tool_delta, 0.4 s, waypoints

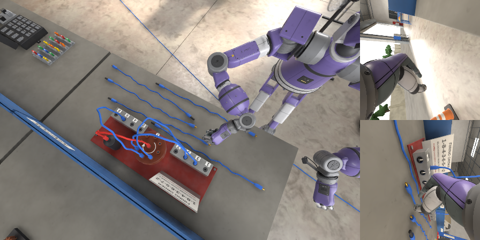R 126 821 257, -60 71 37, -53 0 -85, 12, tips 15 28 124, 16 66 125, 7 43 74, -10 40 66. L 628 821 -55, 60 70 -38, 53 0 85, 13, tips 15 -27 125, 15 -67 126, 6 -44 74, -10 -40 66. Base. Camera 871, -1 92 39, 100 1 0

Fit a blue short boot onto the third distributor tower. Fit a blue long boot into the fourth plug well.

R500500500500500500499t500500500i500499500m499500500r500500500 L500500500500500500501t500500500i499500500m500500500r500500500 B495488500
